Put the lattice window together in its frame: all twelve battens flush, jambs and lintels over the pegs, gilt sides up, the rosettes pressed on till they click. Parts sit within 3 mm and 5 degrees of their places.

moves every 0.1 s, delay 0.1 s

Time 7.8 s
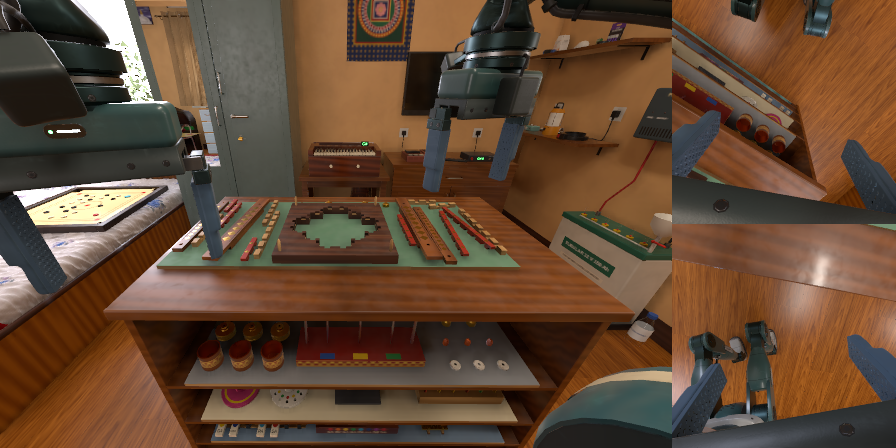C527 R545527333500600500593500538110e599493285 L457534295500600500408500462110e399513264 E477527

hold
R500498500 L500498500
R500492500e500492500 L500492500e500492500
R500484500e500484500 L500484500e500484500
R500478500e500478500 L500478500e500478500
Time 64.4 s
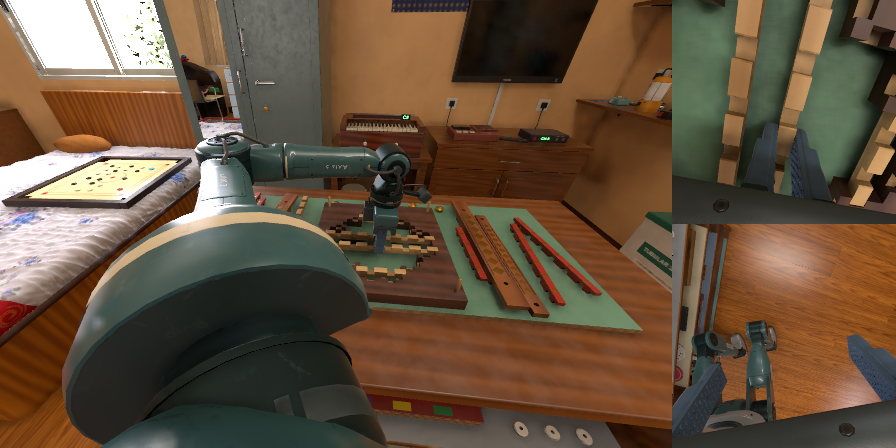C534 R606524184500600501540501408110e560490129 L526599368498600500489500401013e454541355 E566535

hold
L499496500498500501500
L499489500496500502500
L499485500494500502500
L499487499492500502500
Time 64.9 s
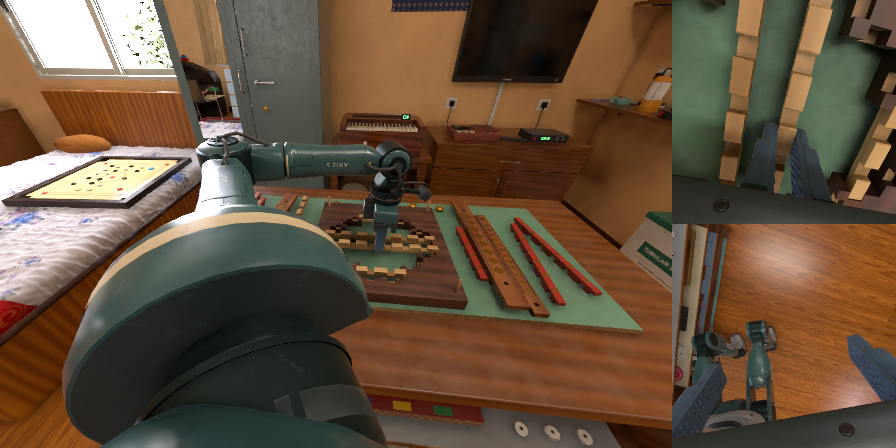C535 R606524184500600500540500408110e560490129 L526597368497600497489497401013e455542355 E566535

L499492499490500502500
L500497500491500502500
L500499501494500501500
L500500500
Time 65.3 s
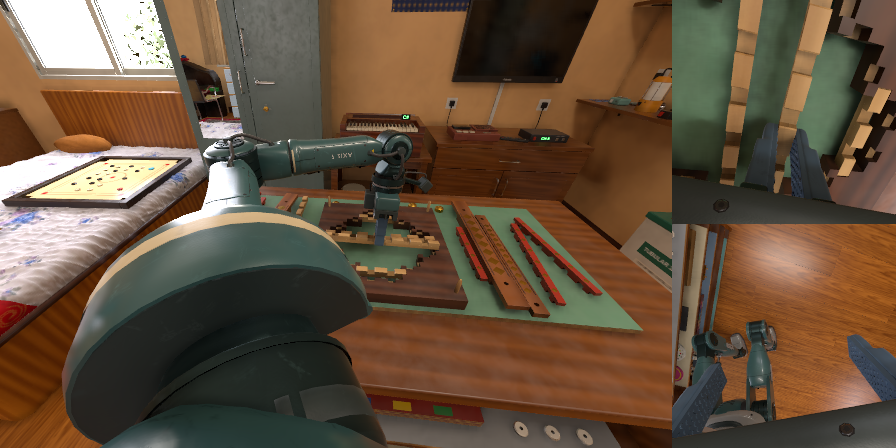C534 R606524184500600500540501408110e560490129 L526594368494599485489484402013e457543356 E566535

hold
hold
hold
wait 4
L500502500
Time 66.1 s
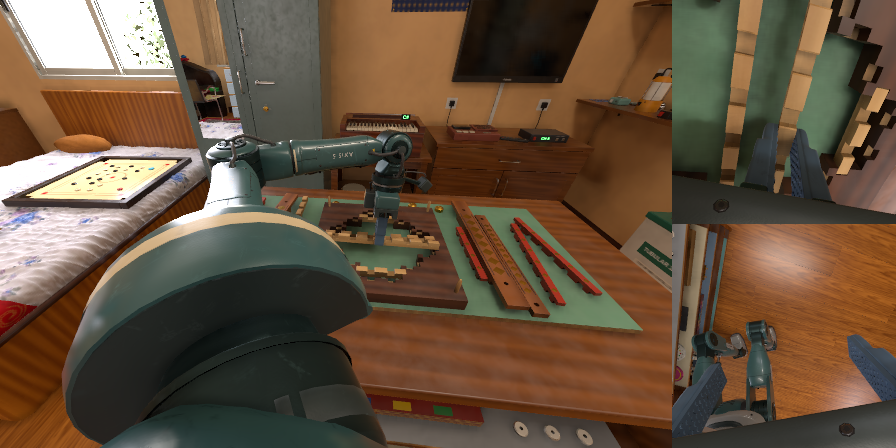C534 R606524184500600500540500408110e560490129 L526594368494598483489482402013e458543356 E566535

L500504501
L501504501500499499500
L502502500
L501502500
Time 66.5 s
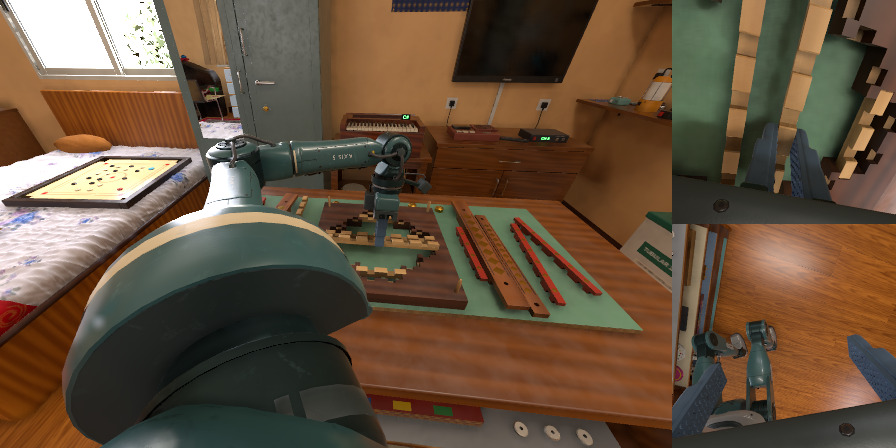C534 R606524184500600500540500408110e560490129 L526595368494598483490482402013e458543356 E566535

L501502500
L500502501
L500502501502500500500
L499502501504500499500
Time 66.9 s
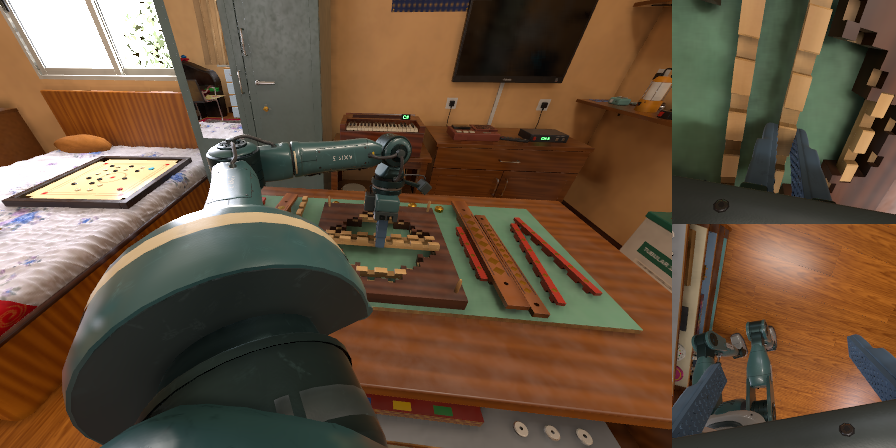C534 R606524184500600500540500408110e560490129 L526596368495598483489482402013e458543356 E566535

L499503500507500499500
L500505500509500499500
L500506500509500499500
L500505500507500499500
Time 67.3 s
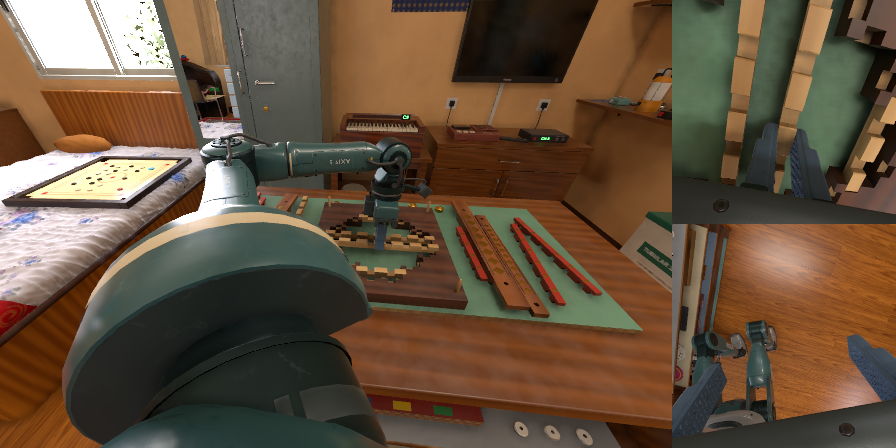C534 R606524184500600500540501408110e560490129 L526597368496600494489493401013e456542356 E566535

L500505500504500499500
L500505500502500499500
hold
hold
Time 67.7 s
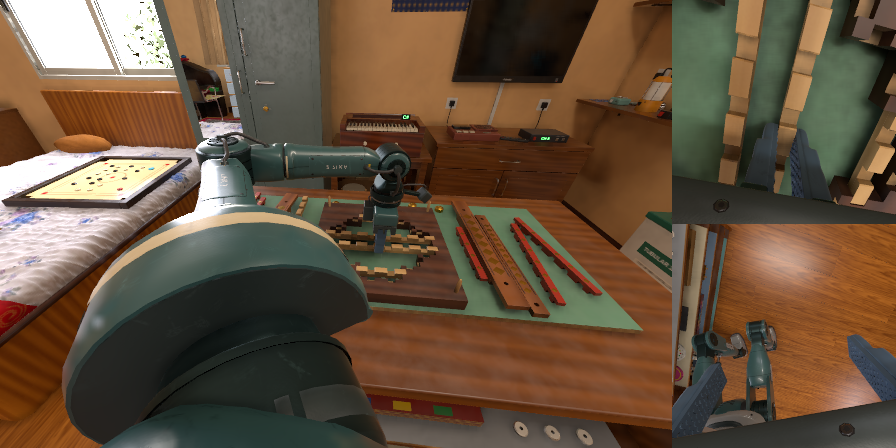C534 R606524184500600500540501408110e560490129 L526599368498600500489499401013e454541355 E566535

hold
L499502500500500501500
hold
L499503500
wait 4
L499496499498500502500
L499490499496500502500
L499486500494500502500
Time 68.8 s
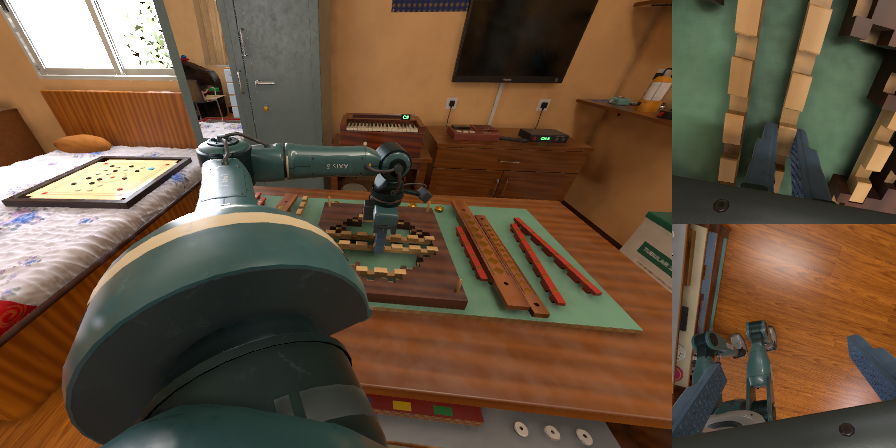C535 R606524184500600500540500408110e560490129 L526598368497600498489498401013e454541355 E566535

L499487499492500502500
L499492500491500502500
L500496500491500502500
L500499500494500501500
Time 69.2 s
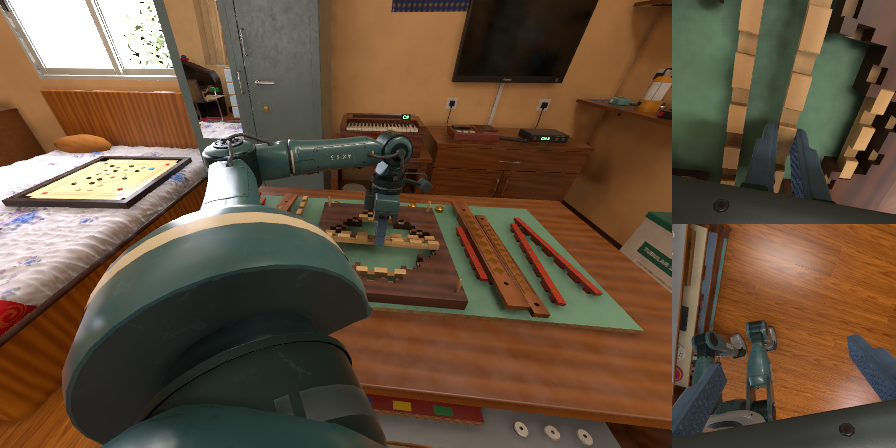C534 R606524184500600500540501408110e560490129 L526594368494599486489486402013e456543356 E566535

L500500500
hold
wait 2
L500502500
L500505500
